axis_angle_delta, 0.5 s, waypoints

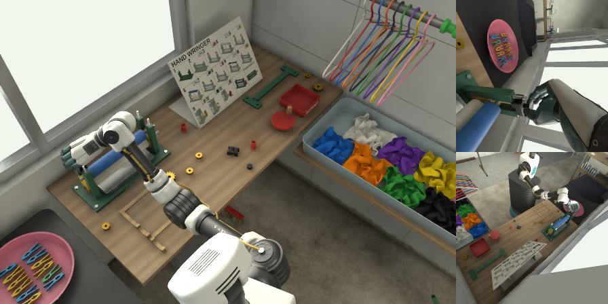R 766 -263 208, 71 -5 -70, 14 99 6, 12, tips 21 40 124, 22 62 124, 4 74 125, -13 74 122, -27 76 109. Base. Camera -35 236 1255, 28 -56 -78, -89 -45 0

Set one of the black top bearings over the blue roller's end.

position: -0.1 0.0 -5.0; gripper: 0.0; thumb: 0.1 1.0 -0.3; index: -0.1 -0.7 -0.2; middle: 0.0 0.0 0.0; ring: 0.0 0.0 0.0; little: 0.0 0.0 0.0
base: 0.0 0.0 0.0
